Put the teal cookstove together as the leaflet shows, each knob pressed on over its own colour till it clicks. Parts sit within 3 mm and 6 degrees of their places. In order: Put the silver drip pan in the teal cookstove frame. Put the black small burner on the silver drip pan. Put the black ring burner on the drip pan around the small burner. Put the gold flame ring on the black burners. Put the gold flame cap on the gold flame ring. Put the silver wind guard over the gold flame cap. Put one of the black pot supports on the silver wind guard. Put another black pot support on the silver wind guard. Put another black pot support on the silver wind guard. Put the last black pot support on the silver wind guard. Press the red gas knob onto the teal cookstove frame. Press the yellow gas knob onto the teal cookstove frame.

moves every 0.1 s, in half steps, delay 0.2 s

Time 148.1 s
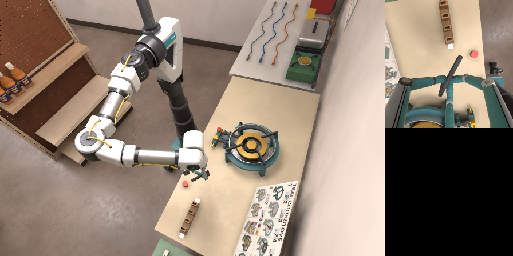C555 R477750355500600499452501588003t500488698i507504698m498504699e391657347

R568496602500450500500
R567496600500452500500i491491495m509484493
R567496600500452500500
R566496600500452500500
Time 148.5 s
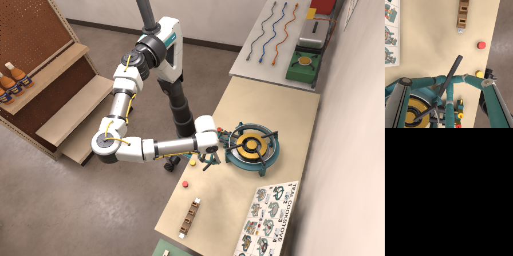C555 R489750371500600499429501571003t500488698i507504698m498504699e407657344

R566496600500450500500e604506507
R567498600500450500500i492491496m509483494e607504513
R567498600500450500500e611500518
R567498600500452500500
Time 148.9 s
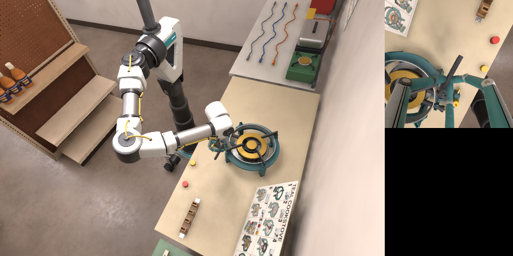C555 R500750387500600499412500548003t500488699i507504698m497504699e425658345

R566496600500452500500
R567494598500452500500
R567496600500452500500
R567498600500452500500
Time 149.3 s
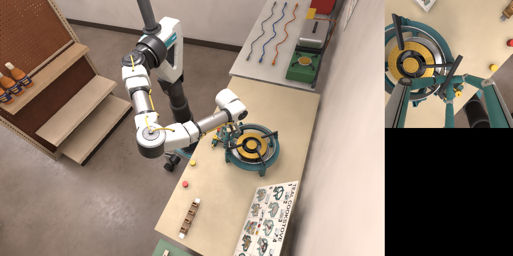C555 R511750402500600498403500522003t500488699i507503698m498503699e445659349

R567498600500450500500t500517494i493490496m509484493
R567498598500450500500
R565500596500452500500
R559508589500456500500e586506563
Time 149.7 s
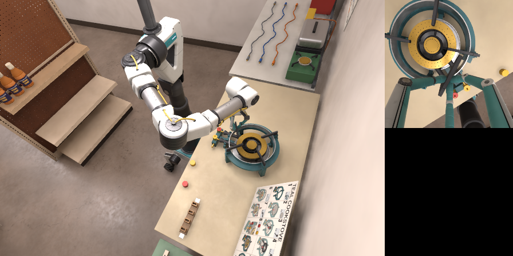C555 R523750418499600498400499494003t500488699i507503698m498503699e463660358

R545526572500466500500
R529544549500476500500
R514552528
R507546511
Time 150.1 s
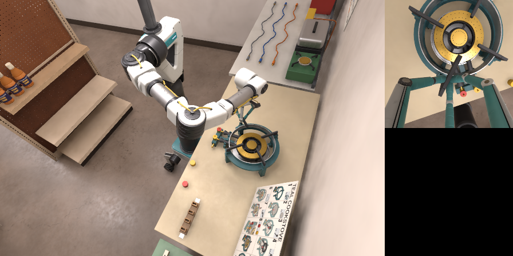C555 R532754430499600498404498473003t500488699i507503698m498503699e475662367

R501530504
hold
hold
hold
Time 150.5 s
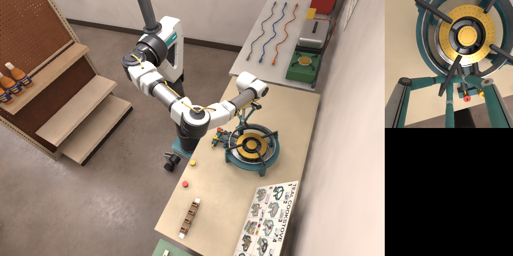C555 R533761431499600498404498471003t500488699i507503698m498503699e477666368

hold
R498498502500502498500
R497500503500506498500
R497500503502508498500t499518493i494490496
R496502501502510498500
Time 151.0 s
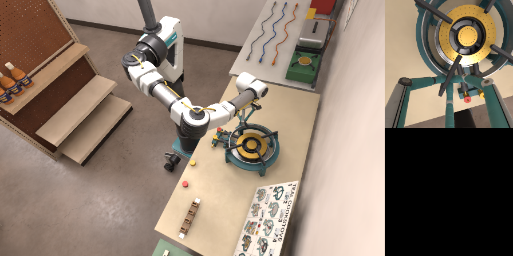C555 R533761431500600498404499472003t500488699i507503698m498503699e476666368

R496504501502508498500
R497506503502506500500
R498508502
R500508502500502500500
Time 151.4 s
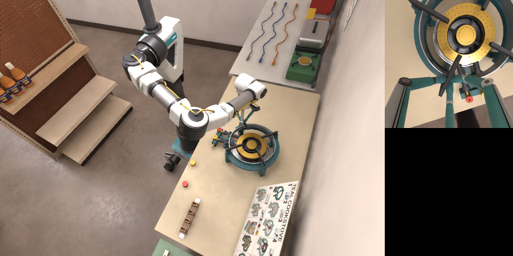C555 R532762431501600499403501477003t500488699i508503698m498503699e475667367

R500510502
R499512504
R499510504
hold
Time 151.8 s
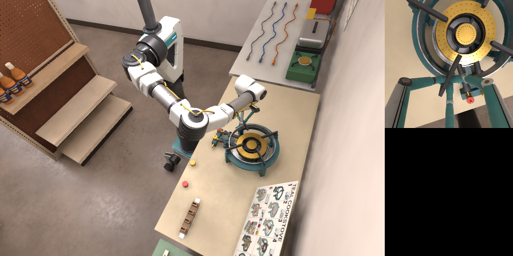C555 R532764431501600499403500477003t500488699i508503698m498503699e475668367

hold
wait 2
R498502502
R498508502
R498516502500502500500
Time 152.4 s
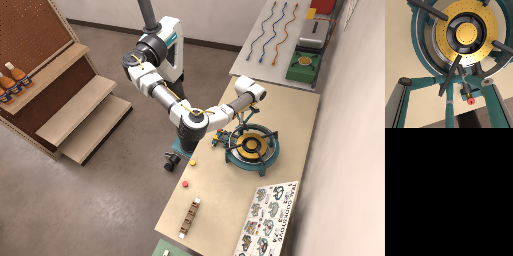C555 R532765431501600499403501477003t500488699i508503698m498503699e475669368

R499522504
R499522504
R498518502t500514495i496492498m507490496
R500510502t500505499i499497500m502496499
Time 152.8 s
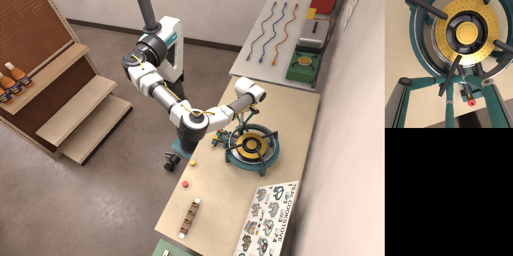C555 R532768431501600499402500478003t500488699i508503698m498503699e475671368

Rt500499500i501500500m499500500
Rt500499500i501500500m499500500
Rt500499499i502501499m498500499
Rt500499500m497501500
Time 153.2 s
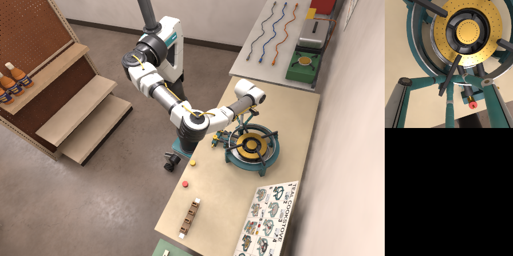C555 R532770431501600499402501478006t500486699i509504698m497504699e475671368

Rt500495500i505503500m493503500
Rt500493500i505504501m487505500
Rt500496500m490504500
Rt500500501i502502501
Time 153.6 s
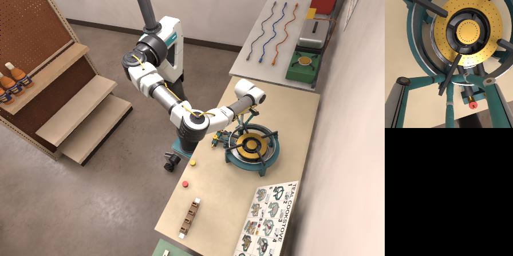C555 R532770431501600499402501478015t500482699i512506698m492507699e475671368

Rt500503501
R498490502i501501501
R498478502
R498456502m500499500
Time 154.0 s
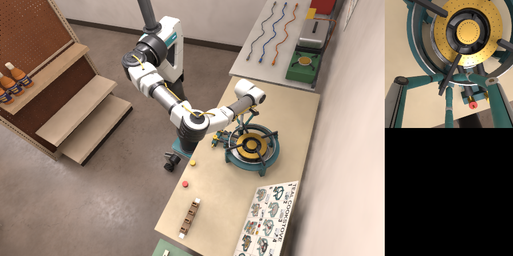C555 R532770431501600499402501478023t500481700i515508699m484510699e475671368

R498440502
R499440504
R499454504500500502500
R500472502
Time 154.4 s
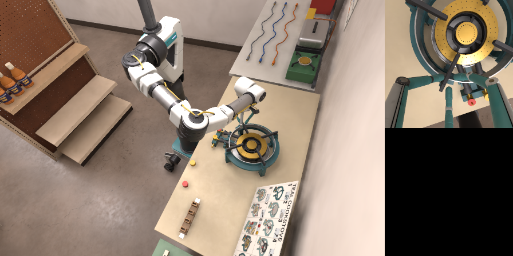C555 R532763431501600499402501478023t500482700i516509700m484509699e475667367

hold
hold
hold
R499498504
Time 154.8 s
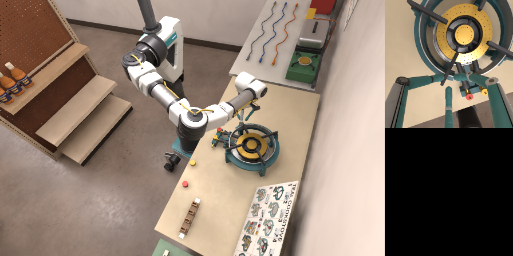C555 R532759431500600500402500478023t500482700i516509700m484509699e475666367

hold
B496501500
B486502500
B471505500
B457508500
